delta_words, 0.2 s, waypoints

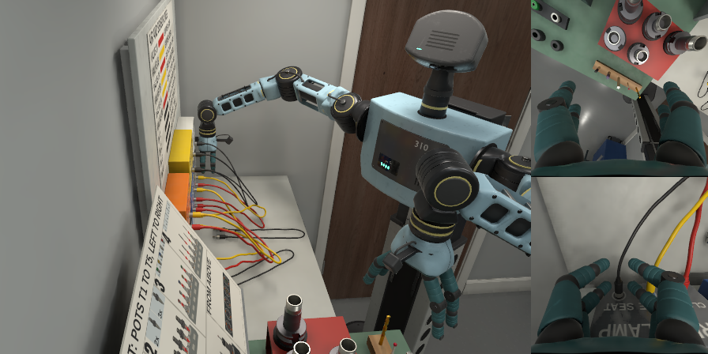R -178 714 1308, 0 100 0, 10 0 -99, 24, tips 19 -20 131, 19 19 131, -19 19 131, -19 -20 131. L 255 472 459, 0 100 0, -60 0 80, 112, tips 19 66 131, 19 -66 131, -19 -66 131, -19 66 131. Base. Camera 1646, 3 49 87, 100 -5 0

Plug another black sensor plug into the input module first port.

R right 46 up 16 away 5 tipaway 0 open 2t500500500i500501500m500501500r500498500 L right 2 up 1 tipaway 0 B500500500
